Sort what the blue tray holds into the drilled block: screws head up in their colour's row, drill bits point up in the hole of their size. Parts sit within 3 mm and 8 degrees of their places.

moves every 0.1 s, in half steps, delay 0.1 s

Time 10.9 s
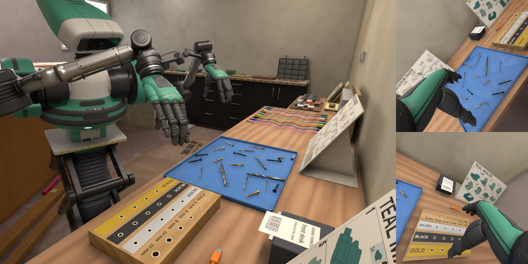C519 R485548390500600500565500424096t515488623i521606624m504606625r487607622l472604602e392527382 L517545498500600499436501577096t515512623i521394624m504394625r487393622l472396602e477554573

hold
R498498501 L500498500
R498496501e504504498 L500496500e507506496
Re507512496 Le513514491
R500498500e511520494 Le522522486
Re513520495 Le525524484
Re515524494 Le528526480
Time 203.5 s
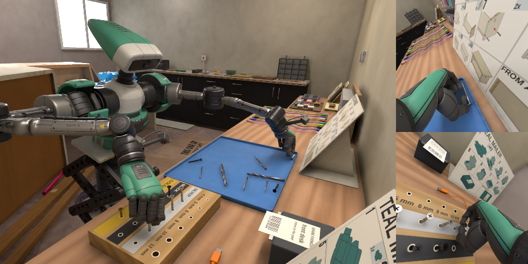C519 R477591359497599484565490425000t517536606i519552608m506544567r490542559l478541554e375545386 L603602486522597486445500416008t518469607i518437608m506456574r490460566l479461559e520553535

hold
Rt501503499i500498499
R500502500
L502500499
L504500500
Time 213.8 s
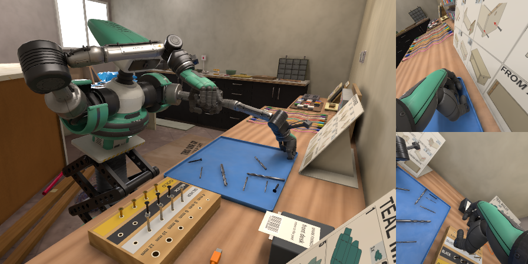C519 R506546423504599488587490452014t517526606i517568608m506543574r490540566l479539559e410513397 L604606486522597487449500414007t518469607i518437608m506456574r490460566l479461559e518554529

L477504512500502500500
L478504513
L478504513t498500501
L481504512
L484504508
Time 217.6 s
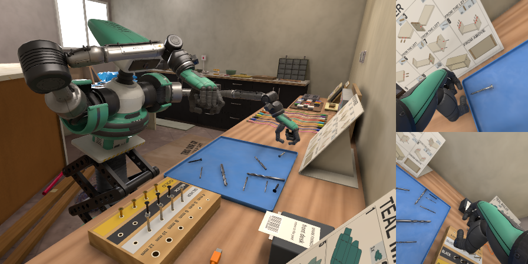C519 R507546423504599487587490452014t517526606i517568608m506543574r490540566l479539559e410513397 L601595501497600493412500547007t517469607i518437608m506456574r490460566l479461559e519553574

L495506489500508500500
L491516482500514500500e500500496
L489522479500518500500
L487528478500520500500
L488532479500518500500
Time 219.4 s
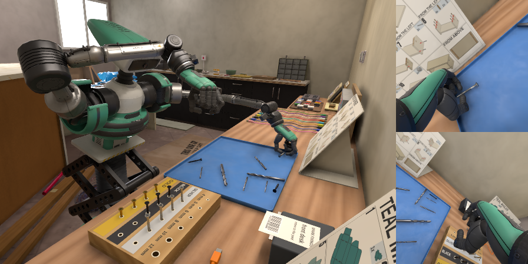C519 R506546423504599488587490452014t517526606i517568608m506543574r490540566l479539559e410513397 L598605494496600494421501562002t517466606i518440608m506457574r490460566l479461559e520557571

hold
Lt500499500i500505500
Lt500498500i500504500
Lt500498500i500504500
Lt500501500i500501500
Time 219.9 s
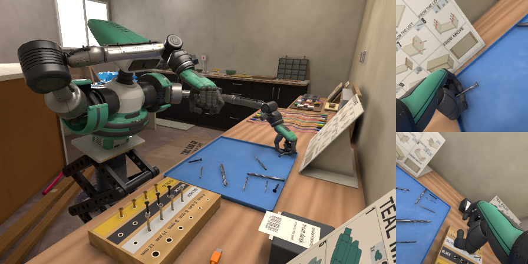C519 R506546423504599488587490452014t517526606i517568608m506543574r490540566l479539559e410513397 L598605494496600494421501562000t517463606i519445607m506457574r490460566l479461559e520557571

Lt500499499i500502499m500500499r500500499l500500499
Lt501498498i501502498m500500497r500500497l501500497
R501500502t500502501i500498500 L498504501t501497498i501504498
R502500504t500502500i500497499r500501499 L498500501i500503499m500500497r500500497
R504500507500502500500t500501500i500499500r500501500 L498492501t500497499m500500497r500500497l500500498
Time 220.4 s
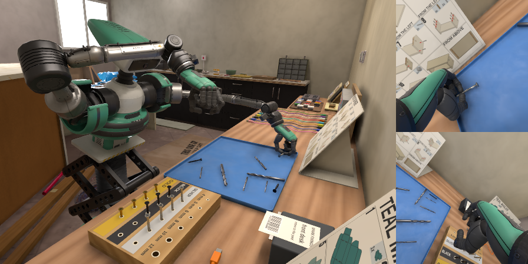C519 R507546423504599488587490452014t517526606i517567608m506543574r490540566l479539559e410513397 L598606495496600494421501562000t518463605i519446607m506457571r490460564l479461557e520557571

R506502517502504499500t500501499i500498499 L500484500m500500497l500500498
R510504529504508498500t500500501i500500501 L500474500m500500497r500500497l500500498
R513508540505512497500t500500501 L496468500497502504500m500500497l501499498
R519510551507514496500i500501500 L487466497492502506500
R521512556507514496500e539480530 L472464494479504512500i500504499m500499498r500499498l500499499
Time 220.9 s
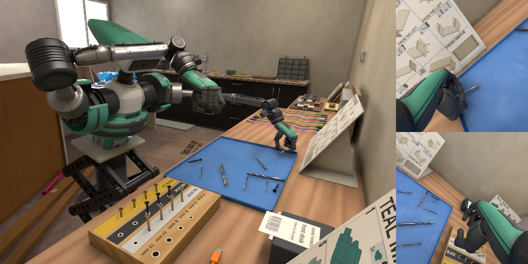C519 R509547429505599489584490447011t517528607i517566608m506543574r490541566l479539559e414511399 L597601494495600494422500562000t518463606i519447607m506456567r490460560l479461554e520555571

R523512560507514496500t500500499 L452462488468504520500
R521510561506516495500 L429456484453506532500
R521510561508516494500 L412450477444506539500t500496499i501504498m500500499r500499499l500499499
R520510559509516496500 L399446472435506545500e473520563
R521512561507516496500 L390442468433504549500
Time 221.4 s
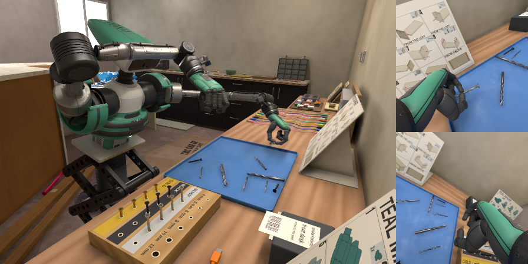C519 R514550444508600495576491436012t517528606i517566607m506543574r490541566l479539559e425507407 L583591490475591466424504565000t518463606i519447608m506456565r490459558l478459553e516557581

R521512561507516496500e543488546 L382440465435502553500
R521510561507516496500e539488547 L378438462435502554500
R522510558509514496500e538492546 L376438461440500554500
R520510555507514496500 L378442460446500554500
R516508546504512496500 L395448465458500546500e475528526
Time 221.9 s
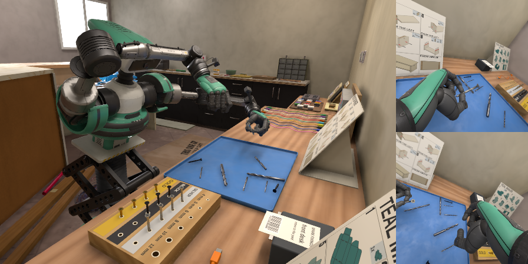C519 R520553459510599500566493426012t517528606i517566607m506543574r490541566l479539559e435505418 L553575480445543429423506563000t517462606i519447608m506456564r490459558l478459552e508563595

R511506535504510496500 L420462473469502536500e482534513
R508504521 L452476484482502522500e489528505
R505500511 L475486490490502512500e494516501
Le497510499
hold
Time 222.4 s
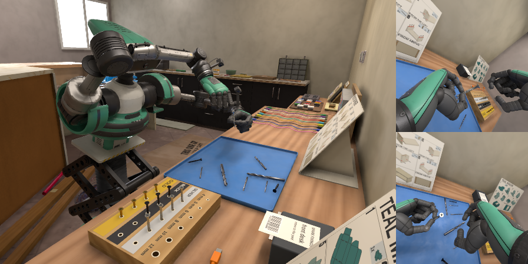C519 R523554467513599503561494421012t517528606i517566607m506543574r490541566l479539559e440505424 L536565474437510423422500563000t517462606i519447608m506456564r490459558l478459552e504568599

hold
hold
hold
R506502504500502500500
R513506509498502501500
R526510516
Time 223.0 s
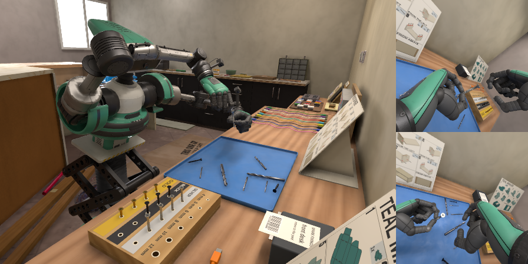C519 R523554467513599503561494421012t517528606i517566607m506543574r490541566l479539559e441505425 L535565474437509423423500563000t517462606i519447608m506456564r490459558l478459552e504569599

R536512522496500500500
R539514525
R538516528497500499500
R531514522 Lt501497499i501505497r499499500
R524512517
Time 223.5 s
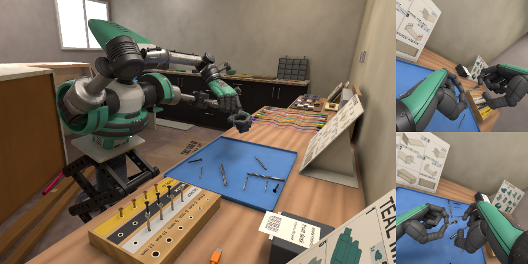C519 R531557472512599500560493421012t517528606i517566607m506543574r490541566l479539559e448508433 L535565474437509423423500563000t517462606i519447608m506456564r490459558l478459552e504569599

R513506509
hold
hold
hold
hold
hold
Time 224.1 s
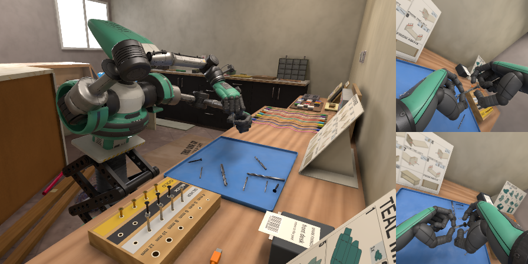C519 R535559475512599500560492421012t517528606i517566607m506543574r490541566l479539559e450509436 L535565474437509423423500563000t518463606i520447608m506456564r490458558l478459552e504569599

hold
R500500500t500505500i500495500
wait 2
R500500500i500495500
hold
Rt500501500i500495500
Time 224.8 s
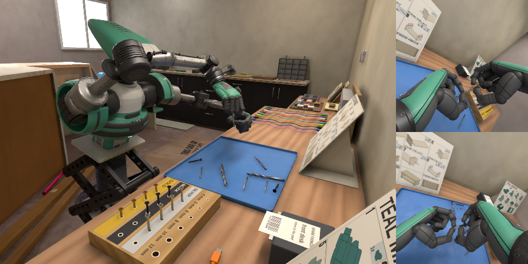C519 R535559475512599500560492421004t517533606i518560608m506543574r490541566l479539559e451509436 L535565474437509423423500563000t518463606i520447608m506456564r490458558l478459552e504569599

Rt500502500i500495500
Rt500503500i500495500
Rt500503500i501495500
Rt500503500i500496500
Rt500500499i500499499
Rt501501498i501498497m500500498r500500498l500501498
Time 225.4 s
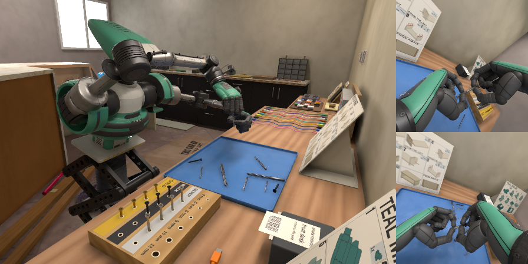C519 R535559475512599500560492421000t517536607i519554609m506543574r490541566l479539559e451509436 L535565474437509423423500563000t518463606i520447608m506456564r490458558l478459552e504569599

Rm500500497r500500497l501500497
Rt501503499i501497499m500500497
Ri500497500m500500497r500500497l500500498
Rt500501500i500499500m500500499r500500499l500501500
Rt500499500i500500499m500500502r500500501l500500501
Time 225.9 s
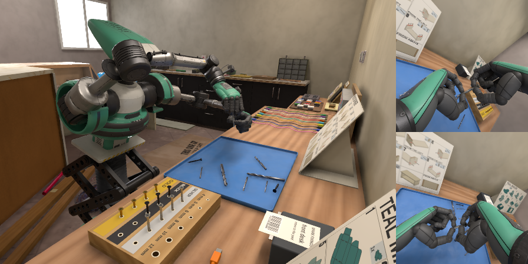C519 R535559475512599500560492421000t518536606i519553608m507544570r491541562l479539556e451509436 L535565474437509423423500563000t518463607i520447608m506456564r490458558l478459552e504569599

Ri500501499m500500502
Rt500498499i500502499
Rt500497500i500503499r500500501
Rt500496500i500503500
Rt500492501i499510501m500500501r500500501l500500501
Rt499495501i498509501m500500502r500500501l500500502
Rt499498501r499500502
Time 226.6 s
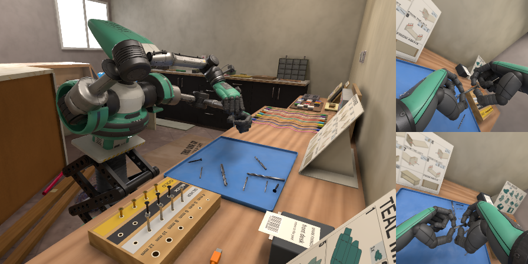C519 R535559475512599500560492421006t518530606i519558607m507543572r491540564l479539558e451509436 L535565474437509423423500563000t518463607i520447608m506456564r490458558l478459552e504569599

Rt500501500i499503500
hold
R500498500
R500494500m500500501
R498486501
R498480501e493490504
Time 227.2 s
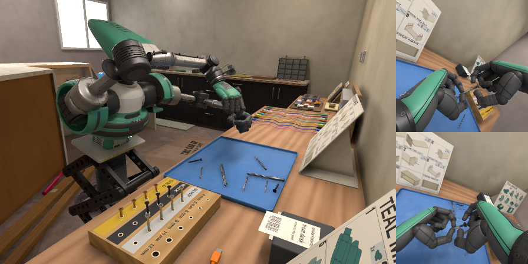C519 R535559474512599500560492421011t518528606i517566608m507543574r490540566l479539559e451509436 L535565474437509423423500563000t518463607i520447608m506456564r490458558l478459552e504569599

R495476498e491486504
R485478492
R469484482502500499500
R456490470
R449496465504500500500
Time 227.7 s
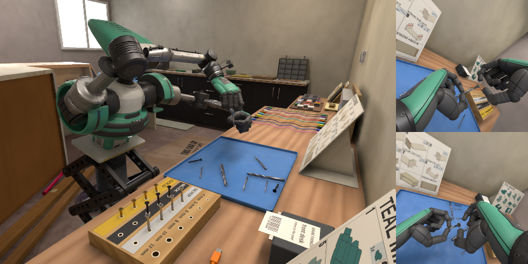C519 R532554473513599500560492421011t518528606i517566608m507543574r490540566l479539559e447507434 L536565474437509423423500563000t518463607i520447608m506456564r490458558l478459552e504569599

R454500469
R468502480
R484500490501500502500
hold
hold
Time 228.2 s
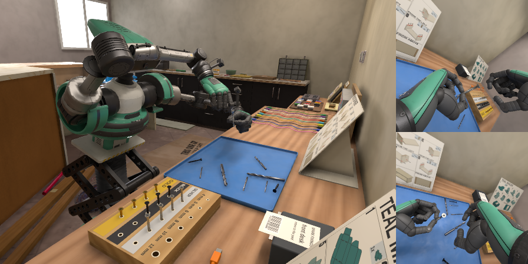C519 R523554467513599503560494420011t518528606i517566608m507543574r490540566l479539559e441505424 L535565474437509423423500563000t518463607i520447608m506456564r490458558l478459552e504569599

R498500501
hold
hold
hold
R506502504
R515504508497500499500
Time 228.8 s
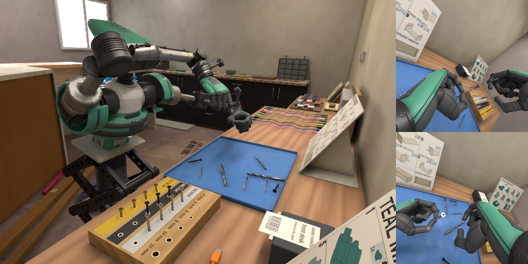C519 R523554467512599503560495420011t518528606i517566608m507543574r490540566l479539559e441505424 L535565474437509423423500563000t518463607i520447608m506456564r490458558l478459552e504569599

R528510515e519500529
R536512522496498500500
R540514527497498499500
R538516528
R531514522499500498500
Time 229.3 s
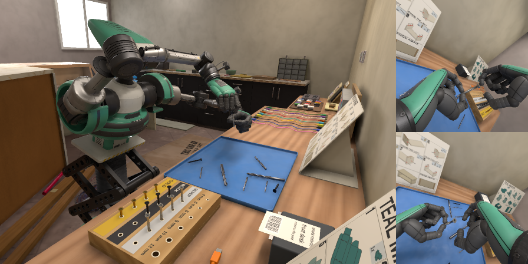C519 R531557472513599500561493421011t518528606i517566608m507543574r490540566l479539559e446506431 L535565474437509423423500563000t518463607i520447608m506456564r490458558l478459552e504569599

R524512517
R513506509
hold
hold
hold
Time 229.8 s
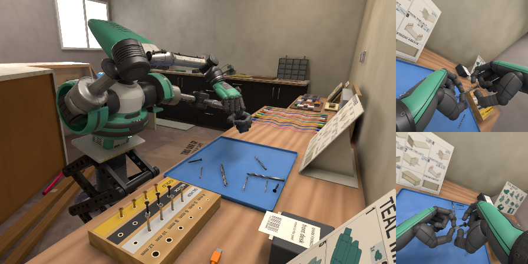C519 R535559475513599500561492421011t518528606i517566608m507543574r490540566l479539559e450509436 L535565474437509423423500563000t518463607i520447608m506456564r490458558l478459552e504569599

R500500500
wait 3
R498500501t500503500i500497500
R498502501t500505500i501495500
hold
Ri501495500
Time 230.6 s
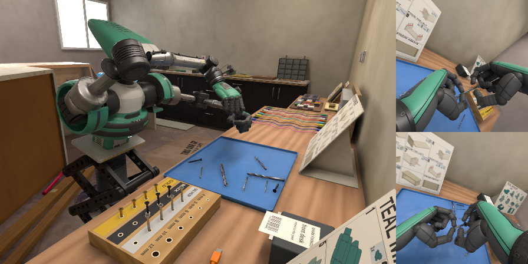C519 R535560475513599500561492421007t518531606i518563608m507543574r490540566l479539559e450509436 L535565474437509423423500563000t518463607i520447608m506456564r490458558l478459552e504569599

Ri500495500
Rt500501500i500495500
Rt500502500i500495500
Rt500503500i501495500
Rt500503500i501495500
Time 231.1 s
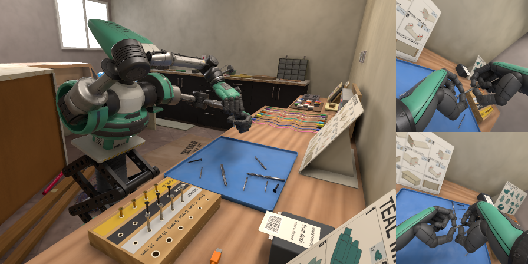C519 R535560475513599500561492421000t518534606i519556608m507543574r490540566l479539559e450509436 L535565474437509423423500563000t518463607i520447608m506456564r490458558l478459552e504569599

Rt500503500
Rt500500499i500499499m500500499
Rt500502498i500498498m500500497r500500497l500500498
hold
Rt500504498i500496498m500500497r500500497l501500497
Rm500500497r500500497
Rm500500497l501501498 Lt500498499i500502498
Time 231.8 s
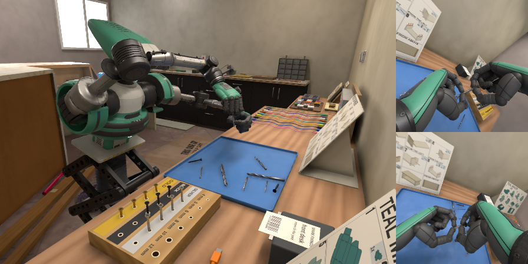C519 R535560475513599500561492421000t517536606i519553608m507544571r490540563l479539557e450509436 L535565474437509423423500563000t518463607i520447608m506456564r490458558l478459552e504569599

Rt501503499m500500497r500501497l500501498 Lt500499500i500501500
Rm500500497 Lt500501500i500499500
Lt500502500i500498500
Lt500503500i500497500
Lt500503500i500497500
Lt500508501i499490500m500501504r500501502l500501502
